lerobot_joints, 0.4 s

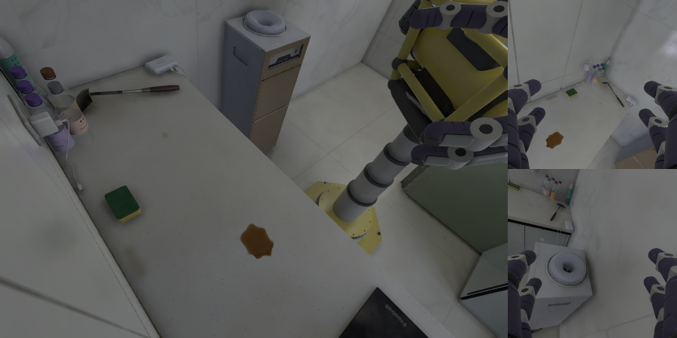R joints 105 134 -61 122 -55 65 -137, 352 -778 448, 89 19 -41, 37 -82 44, 202, tips 30 -117 235, 29 116 235, -29 116 235, -29 -116 235. L joints 27 108 21 131 -79 51 -32, 570 420 588, 88 -32 -37, -19 -92 35, 190, tips 29 108 235, 29 -108 235, -29 -108 235, -29 108 235. Torso joints 533. Camera 847 697 742, -17 -58 -80, -99 8 15
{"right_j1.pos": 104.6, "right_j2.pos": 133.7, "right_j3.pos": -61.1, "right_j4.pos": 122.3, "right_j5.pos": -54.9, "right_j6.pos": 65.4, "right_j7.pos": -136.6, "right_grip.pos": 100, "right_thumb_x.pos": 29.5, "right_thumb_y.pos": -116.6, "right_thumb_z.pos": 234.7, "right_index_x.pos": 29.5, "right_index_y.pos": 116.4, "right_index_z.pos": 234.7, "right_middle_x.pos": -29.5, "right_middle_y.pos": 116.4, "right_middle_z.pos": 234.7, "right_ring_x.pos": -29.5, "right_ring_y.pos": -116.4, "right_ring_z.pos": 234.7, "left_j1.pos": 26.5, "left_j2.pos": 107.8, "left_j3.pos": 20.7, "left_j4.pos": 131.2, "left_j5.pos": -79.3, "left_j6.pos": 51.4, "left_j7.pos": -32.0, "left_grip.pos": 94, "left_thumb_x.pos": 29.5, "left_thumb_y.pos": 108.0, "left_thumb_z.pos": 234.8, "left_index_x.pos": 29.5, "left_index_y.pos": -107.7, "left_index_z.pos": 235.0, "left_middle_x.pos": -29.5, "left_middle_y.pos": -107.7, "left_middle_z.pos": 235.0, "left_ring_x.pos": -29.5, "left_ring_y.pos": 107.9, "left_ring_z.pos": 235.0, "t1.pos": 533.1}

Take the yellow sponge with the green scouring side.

{"right_j1.pos": 104.6, "right_j2.pos": 133.6, "right_j3.pos": -61.0, "right_j4.pos": 122.3, "right_j5.pos": -54.9, "right_j6.pos": 65.4, "right_j7.pos": -136.5, "right_grip.pos": 100, "right_thumb_x.pos": 29.5, "right_thumb_y.pos": -116.6, "right_thumb_z.pos": 234.7, "right_index_x.pos": 29.5, "right_index_y.pos": 116.3, "right_index_z.pos": 234.7, "right_middle_x.pos": -29.5, "right_middle_y.pos": 116.3, "right_middle_z.pos": 234.7, "right_ring_x.pos": -29.5, "right_ring_y.pos": -116.3, "right_ring_z.pos": 234.7, "left_j1.pos": 33.1, "left_j2.pos": 95.2, "left_j3.pos": 11.0, "left_j4.pos": 135.2, "left_j5.pos": -91.4, "left_j6.pos": 53.4, "left_j7.pos": -30.1, "left_grip.pos": 82, "left_thumb_x.pos": 29.5, "left_thumb_y.pos": 98.0, "left_thumb_z.pos": 234.9, "left_index_x.pos": 29.5, "left_index_y.pos": -91.2, "left_index_z.pos": 234.9, "left_middle_x.pos": -29.5, "left_middle_y.pos": -91.2, "left_middle_z.pos": 234.9, "left_ring_x.pos": -29.5, "left_ring_y.pos": 91.3, "left_ring_z.pos": 234.9, "t1.pos": 532.4}
